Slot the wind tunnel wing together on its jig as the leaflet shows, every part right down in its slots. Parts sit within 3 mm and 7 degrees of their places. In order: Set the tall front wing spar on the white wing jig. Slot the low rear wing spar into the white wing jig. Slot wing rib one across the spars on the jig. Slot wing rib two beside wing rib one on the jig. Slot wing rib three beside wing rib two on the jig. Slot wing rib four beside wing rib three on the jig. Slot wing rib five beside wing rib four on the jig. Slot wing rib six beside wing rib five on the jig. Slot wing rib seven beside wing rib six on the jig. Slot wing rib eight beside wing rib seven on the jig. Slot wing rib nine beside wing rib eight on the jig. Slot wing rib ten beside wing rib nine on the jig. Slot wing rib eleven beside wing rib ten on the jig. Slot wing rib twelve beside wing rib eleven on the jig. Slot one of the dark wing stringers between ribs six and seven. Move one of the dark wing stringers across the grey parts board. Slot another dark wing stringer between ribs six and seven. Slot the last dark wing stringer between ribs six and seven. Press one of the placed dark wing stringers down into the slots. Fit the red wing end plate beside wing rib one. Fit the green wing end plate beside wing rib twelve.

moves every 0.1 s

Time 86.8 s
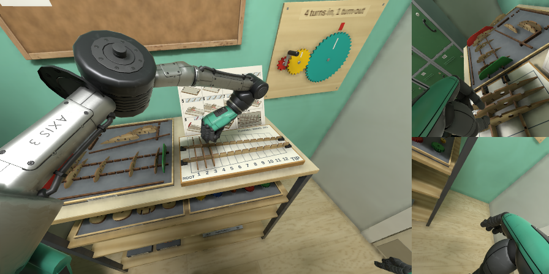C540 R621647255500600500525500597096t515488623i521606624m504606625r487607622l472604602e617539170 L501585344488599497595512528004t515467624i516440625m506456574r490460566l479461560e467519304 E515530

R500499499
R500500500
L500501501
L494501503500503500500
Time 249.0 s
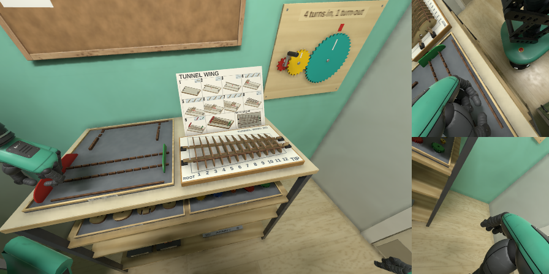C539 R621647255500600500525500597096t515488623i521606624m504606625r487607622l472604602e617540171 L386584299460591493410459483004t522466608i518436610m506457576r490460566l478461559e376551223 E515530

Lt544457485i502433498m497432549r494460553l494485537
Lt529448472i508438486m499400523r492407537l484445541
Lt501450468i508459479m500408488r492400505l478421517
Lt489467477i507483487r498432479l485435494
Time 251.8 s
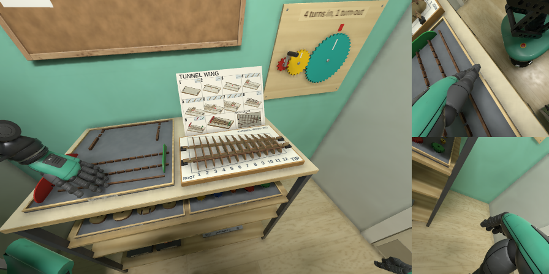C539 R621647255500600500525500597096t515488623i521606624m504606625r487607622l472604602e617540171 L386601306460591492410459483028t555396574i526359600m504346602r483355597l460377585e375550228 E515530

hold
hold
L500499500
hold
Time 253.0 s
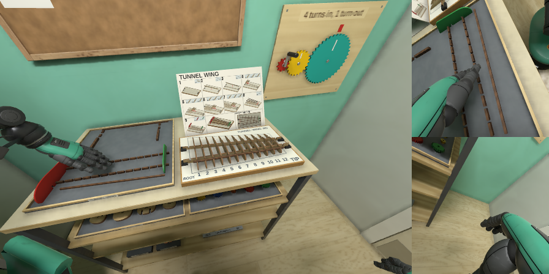C539 R621647255500600500525500597096t515488623i521606624m504606625r487607622l472604602e617540171 L381598320466592483420462453028t555396574i526359600m504346602r483355597l460377585e375549237 E515530

L491502527503481499500
L491502527503481499500
L491502527503481499500
L491501527503481499500
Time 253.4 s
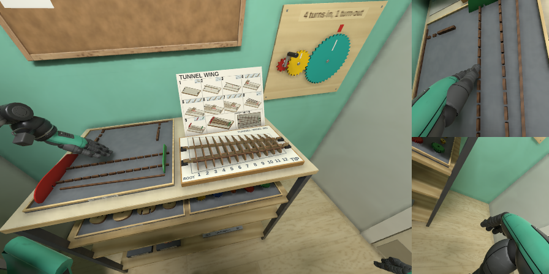C539 R621647255500600500525500597096t515488623i521606624m504606625r487607622l472604602e617540171 L377599331473594477435465432028t555396574i526359600m504346602r483355597l460377585e375546245 E515530

L491501527503481499500
L492501527503481499500
L492502527503481499500
L491502527503481499500
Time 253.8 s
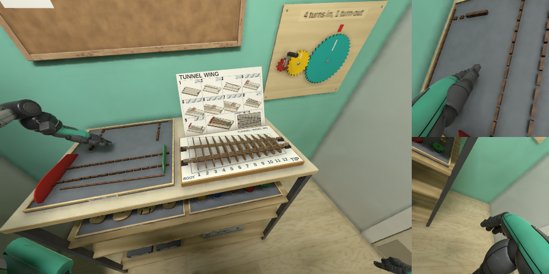C539 R621647255500600500525500597096t515488623i521606624m504606625r487607622l472604602e617540171 L374600342482595474456468416028t555396574i526359600m504346602r483355597l460377585e376544252 E515530

L491502526503481499500
L491502526503481500500
L491502526503481500500
L491502527503481499500
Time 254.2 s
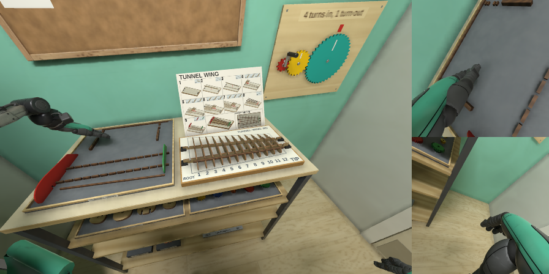C539 R621647255500600500525500597096t515488623i521606624m504606625r487607622l472604602e617540171 L370601353490596473481472406028t555396574i526359600m504346602r483355597l460377585e378542260 E515530

L491501527503481499500
L491502526503481499500
L491502526503481499500
L491502526503481499500
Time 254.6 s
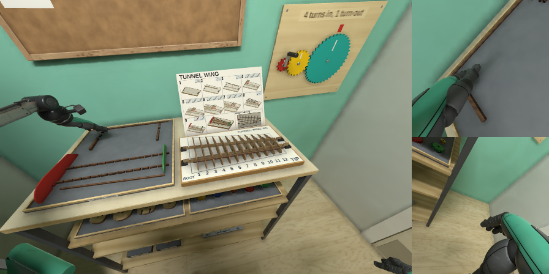C539 R621647255500600500525500597096t515488623i521606624m504606625r487607622l472604602e617540171 L367602364500597475507475403028t555396574i526359600m504346602r483355597l460377585e382540270 E515530

L491502526503481500500
L492502525503482500500e515494524
L493502522502484500500
L494500517502488500500
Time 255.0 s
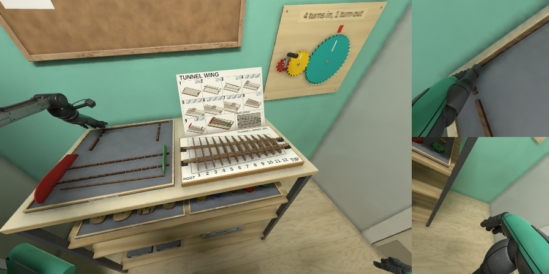C539 R621647255500600500525500597096t515488623i521606624m504606625r487607622l472604602e617540171 L364603374506598479530478407028t555396574i526359600m504346602r483355597l460377585e388538280 E515530

L496501511502492500500
hold
L499500501
L500500500500500500500
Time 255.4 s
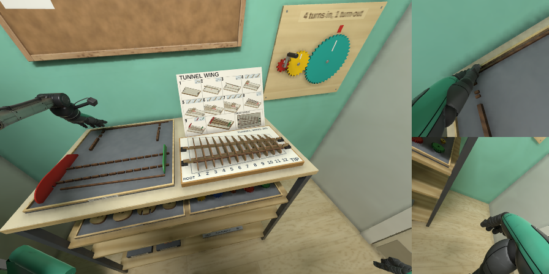C539 R621647255500600500525500597096t515488623i521606624m504606625r487607622l472604602e618540171 L363603376507598481534479408028t555396574i526359600m504346602r483355597l460377585e390539283 E515530

L500500500
hold
L499502499
L496508498
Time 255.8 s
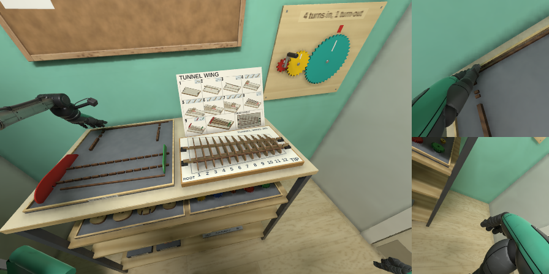C539 R621647255500600500525500597096t515488623i521606624m504606625r487607622l472604602e617540171 L363604376507598481534479408028t555396574i526359600m504346602r483355597l460377585e391539283 E515530

L495512498499499500500
L497512499
L500509500
hold
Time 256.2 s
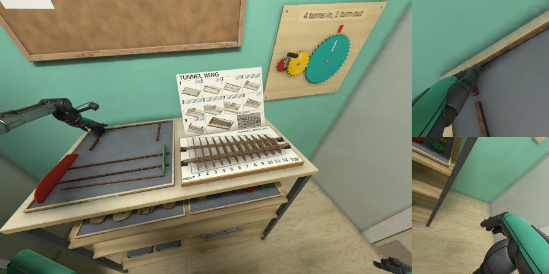C539 R621648255500600500525500597096t515488623i521606624m504606625r487607622l472604602e617540171 L362608376507598480535479409029t555396574i526359600m504346601r483355597l460377585e391541284 E515530

L500502499m501503503
Lm501503503
Lm501503502
L502501500m500501500
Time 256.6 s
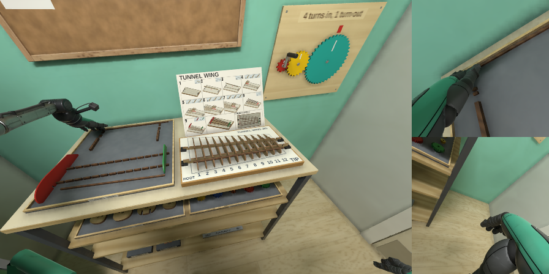C539 R621648255500600500525500597096t515488623i521606624m504606625r487607622l472604602e617540171 L362608376507598481536480409029t555396574i526359600m504346601r483355597l460377585e391541284 E515530

L506500500
L509499501m501502502
L510499502m502502502
L511499502
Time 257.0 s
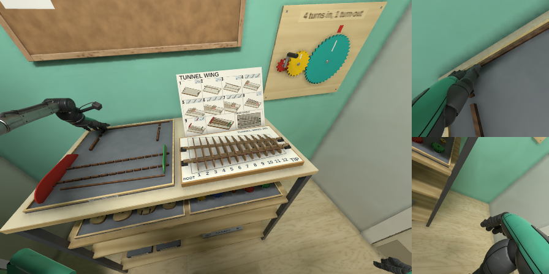C539 R621647255500600500525500597096t515488623i521606624m504606625r487607622l472604602e617540171 L365608376507598480535479409028t555396574i526359600m504346601r483355597l460377585e391540283 E515530

L511500501m501502502
L509500501
hold
L502500500500501500500m501501502
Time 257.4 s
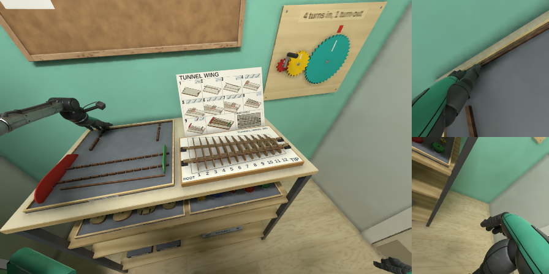C539 R621647255500600500525500597096t515488623i521606624m504606625r487607622l472604602e617540171 L368608377507598480535479409028t555396574i526359600m504347601r483355597l460377585e391540283 E515530

hold
Lm501501502
hold
hold
L504491500500502500500
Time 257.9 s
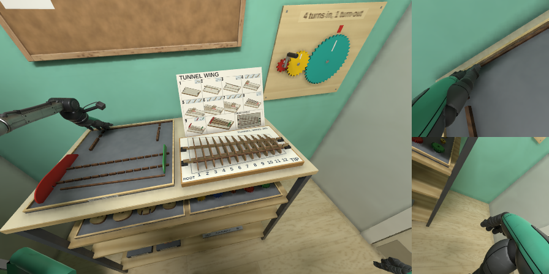C539 R621647255500600500525500597096t515488623i521606624m504606625r487607622l472604602e617540171 L368608377507598480535479409028t555396574i526359600m505347602r483355597l460377585e390540283 E515530

L510484501500504500500
L523486503500510500500
L535493505500515500500m499499499
L540498506499518500500
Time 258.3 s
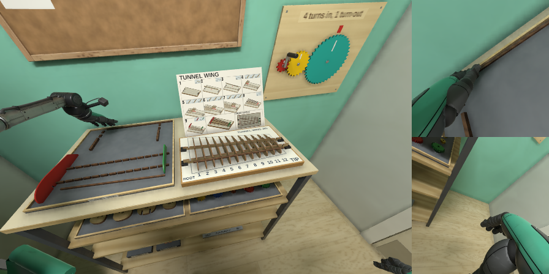C539 R621647255500600500525500597096t515488623i521606624m504606625r487607622l472604602e618540171 L377603378504598480523480405028t555396574i526359600m505347603r483355597l460377585e390539282 E515530

L538499505499517500500
L531499504500514499500
L522499502500510499500e502497502
L511500501500505500500e502496502
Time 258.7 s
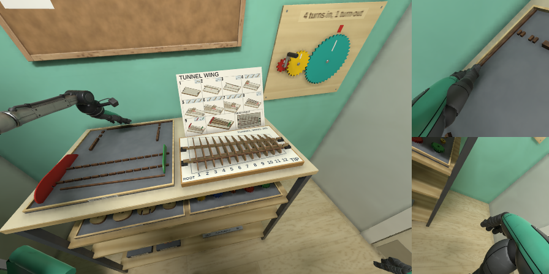C539 R621647255500600500525500597096t515488623i521606624m504606625r487607622l472604602e617540171 L389602380500598479503479402028t555396574i526359600m504347602r483355597l460377585e391538283 E515530

hold
hold
L500500500
hold
L500505501500500499500
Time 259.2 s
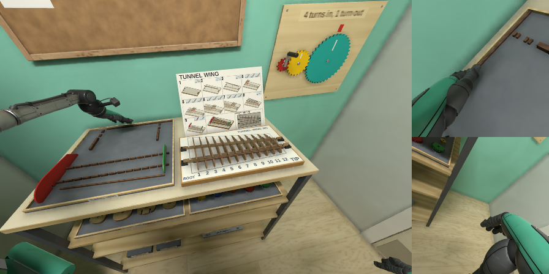C539 R621647255500600500525500597096t515488623i521606624m504606625r487607622l472604602e617540171 L390602380500598479502479402028t555396574i526359600m504347602r483355597l460377585e391537284 E515530

L500510501
L500512500
L500509500
hold
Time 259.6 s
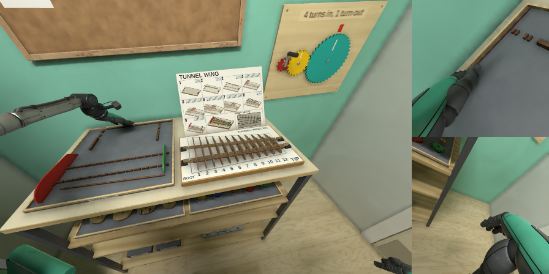C539 R621647255500600500525500597096t515488623i521606624m504606625r487607622l472604602e617540171 L390607380500598479501479402028t555396574i526359600m504347602r483355597l460377585e392538284 E515530

L500501500
hold
hold
L500502500
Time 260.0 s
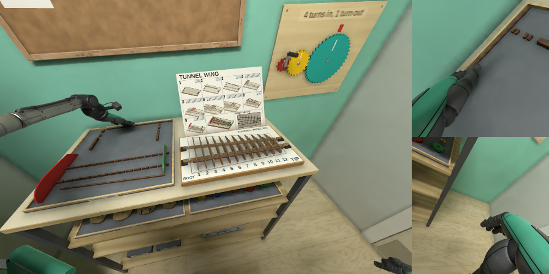C539 R621647255500600500525500597096t515488623i521606624m504606625r487607622l472604602e617540171 L390607380500598479501479402028t555396574i526359600m504346601r483355597l460377585e392538284 E515530

L500503500
Lm500501501
hold
hold
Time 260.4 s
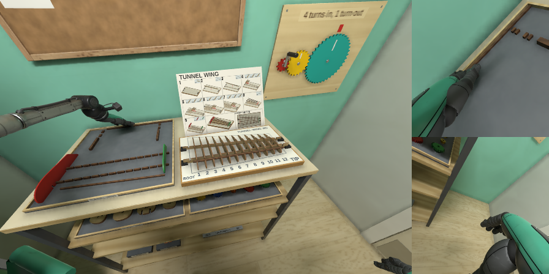C539 R621647255500600500525500597096t515488623i521606624m504606625r487607622l472604602e617540171 L390607380500598480502480402029t555396574i526359600m504346601r483355597l460377585e392539284 E515530

hold
Lm501502503
L500500499
L500500496
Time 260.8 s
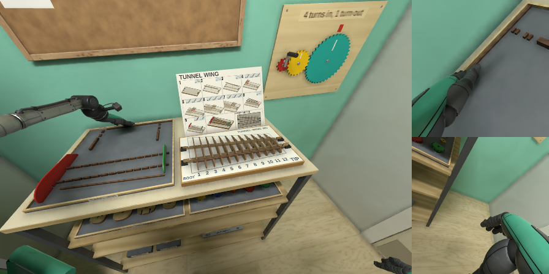C539 R621647255500600500525500597096t515488623i521606624m504606625r487607622l472604602e617540171 L390607380500598480502480402029t555396574i526359600m505346601r483355597l460377585e391539284 E515530

L501501492m500501501
L502501490
L502500489m500501501
L502500489m500502502
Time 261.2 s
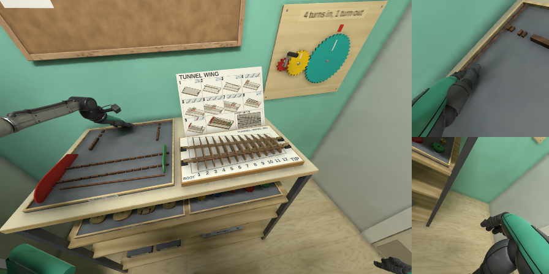C539 R621647255500600500525500597096t515488623i521606624m504606625r487607622l472604602e617540171 L391607376500598479502479402028t555396574i526359600m505346602r483355597l460377585e389539281 E515530

L502500489m500503502
L502499490m500501501
L501499490m500499499
L501500490
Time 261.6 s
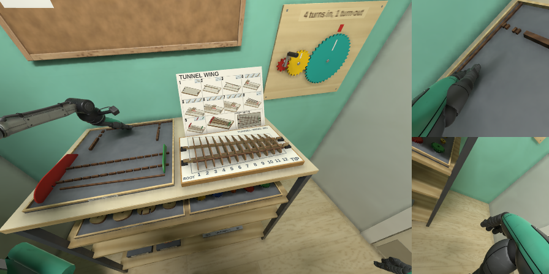C539 R621647255500600500525500597096t515488623i521606624m504606625r487607622l472604602e617540171 L392607372500598479501479402028t555396574i526359600m505347602r483355597l460377585e386539276 E515530

L502500491
L501499494
hold
L500500500
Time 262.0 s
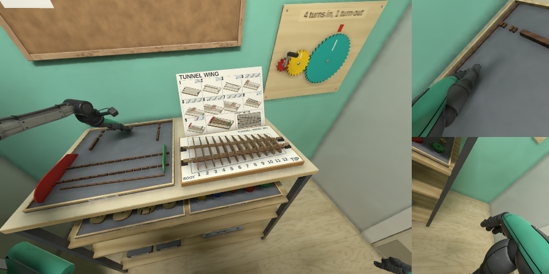C539 R621647255500600500525500597096t515488623i521606624m504606625r487607622l472604602e617540171 L392607370500598479501479402028t555396574i526359600m505347602r483355597l460377585e384539274 E515530

hold
hold
hold
L500492501
L499486505
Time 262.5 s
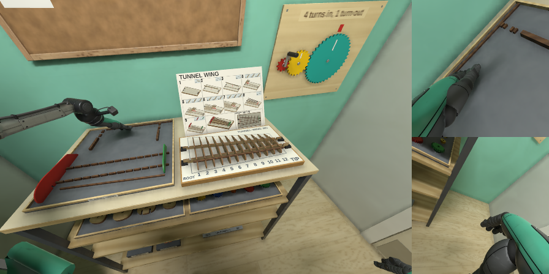C539 R621647255500600500525500597096t515488623i521606624m504606625r487607622l472604602e617540171 L392606370500598479501479402028t555396574i526359600m505347602r483355597l460377585e384539274 E515530

L497486514
L496493522
L496498523
L497500519
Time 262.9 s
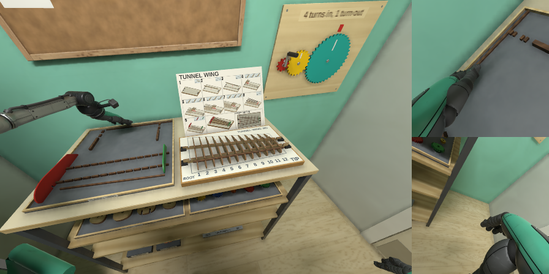C539 R621647255500600500525500597096t515488623i521606624m504606625r487607622l472604602e617540171 L391603378501598479501478402028t555396574i526359600m505347602r483355597l460377585e389538281 E515530

L498499510
hold
hold
hold
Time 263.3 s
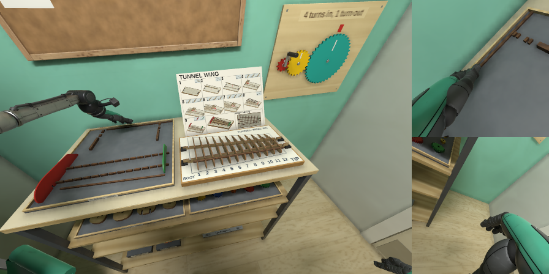C539 R621647255500600500525500597096t515488623i521606624m504606625r487607622l472604602e617540171 L390603380500598479501479402028t555396574i526359600m505347602r483355597l460377585e391538284 E515530

L500506500
L499511500
L499512500
L500508500
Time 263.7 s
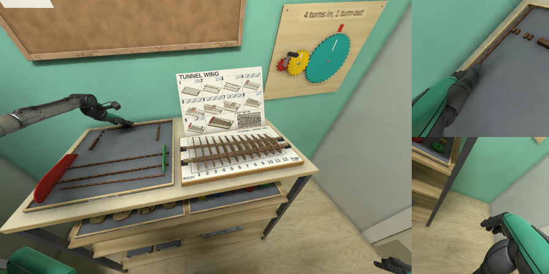C539 R621647255500600500525500597096t515488623i521606624m504606625r487607622l472604602e617540171 L390606380500598479501479402028t555396574i526359600m505347602r483355597l460377585e391539284 E515530

L501505498e500496499
L501502497e498498497
L500501497e498499497
L500502496500501500500
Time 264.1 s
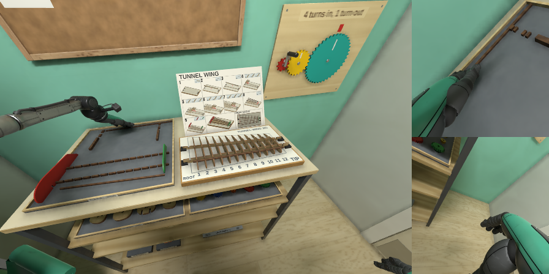C539 R621647255500600500525500597096t515488623i521606624m504606625r487607622l472604602e617540171 L390608379500598479501479402028t555396574i526359600m504346602r483355597l460377585e391539283 E515530

L500499496
L501500493
L501499493
L502499493
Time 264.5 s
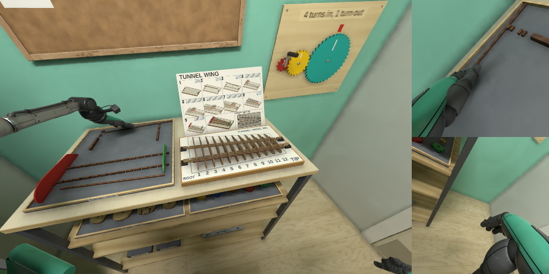C539 R621647255500600500525500597096t515488623i521606624m504606625r487607622l472604602e617540171 L391608376500598480501480402028t555396574i526359600m504346602r483355597l460377585e389539281 E515530

L501500493
L501500492
L501500492
L501499493
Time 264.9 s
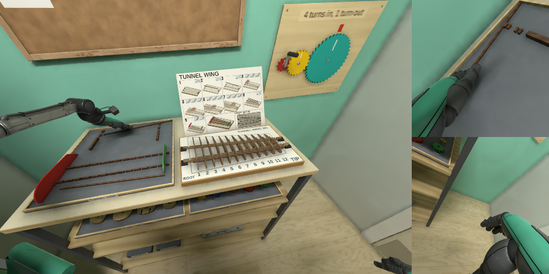C539 R621647255500600500525500597096t515488623i521606624m504606625r487607622l472604602e617540171 L391608373500598480501480402028t555396574i526359600m504346602r483355597l460377585e387539278 E515530

L501500496
hold
hold
hold
L500491500
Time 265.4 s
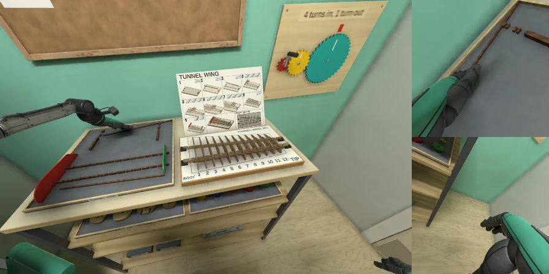C539 R621647255500600500525500597096t515488623i521606624m504606625r487607622l472604602e617540171 L391608373500598479501479402028t555396574i526359600m504347602r483355597l460377585e386539277 E515530

L500482499
L500472500
L500467499
L500464500
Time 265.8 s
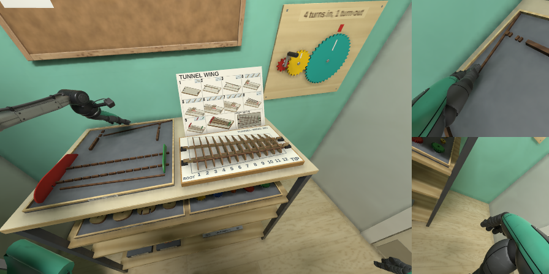C539 R621647255500600500525500597096t515488623i521606624m504606625r487607622l472604602e617540171 L391600373500598480501480402028t555396574i526359600m504347602r483355597l460377585e385538275 E515530

L500466500
L500472500
L500480500
L499490500
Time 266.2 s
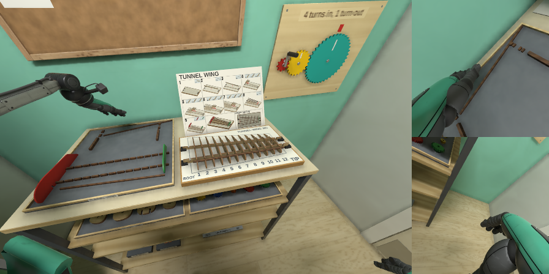C539 R621647255500600500525500597096t515488623i521606624m504606625r487607622l472604602e617540171 L391586373500598480501480402028t555396574i526359600m504347602r483355597l460377585e385536275 E515530

L500496500
hold
hold
Li500501500
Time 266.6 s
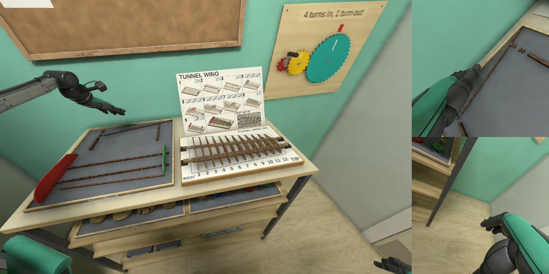C539 R621647255500600500525500597096t515488623i521606624m504606625r487607622l472604602e617540171 L391585373500598479501479402028t555396574i526359600m504347602r483355597l460377585e385536275 E515530

Lt510508505i498505505m500507507r500501502
Lt523533521i494515513m499545524r500519515l501508507
Lt514563538i491525517m500591509r504571520l507542519
Lt481587546i492527516m502597471r507599487l516576500
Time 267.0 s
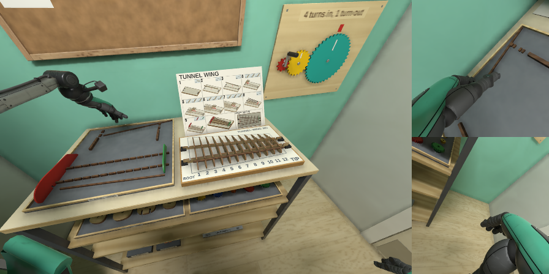C539 R621647255500600500525500597096t515488623i521606624m504606625r487607622l472604602e617540171 L391585373500598479501479402024t576437602i518382618m504415623r485400620l465402601e385536275 E515530

Lt442588531m502564450r507580452l517572469
Lt449559513i498508503m502522461l506542459
Lt465531499r501506474l505511472
Lt486511497r500500493l504500493
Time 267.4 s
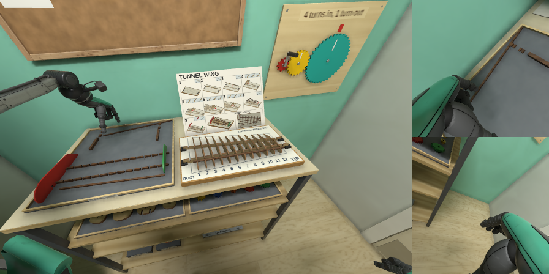C539 R621647255500600500525500597096t515488623i521606624m504606625r487607622l472604602e617540171 L391585373500598479500479402069t520510624i515395624m506456575r490460568l477461563e385536275 E515530

Lm500500499r500500498l502500496
hold
hold
hold
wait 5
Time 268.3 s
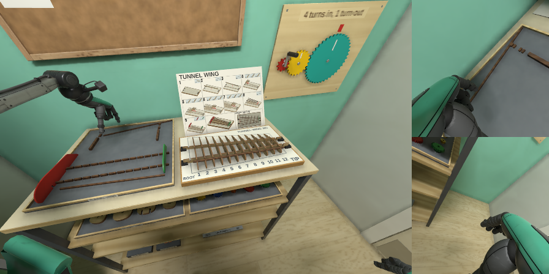C539 R621647255500600500525500597096t515488623i521606624m504606625r487607622l472604602e617540171 L391585373500598479501479402072t515512623i515395624m506456575r490460566l479461560e385536275 E515530

L500500501500499501500i500502501
L501500506502497501500t500494502i500512502
L502500511503494501500t500489501i500517498
L503500515504493501500t500489501
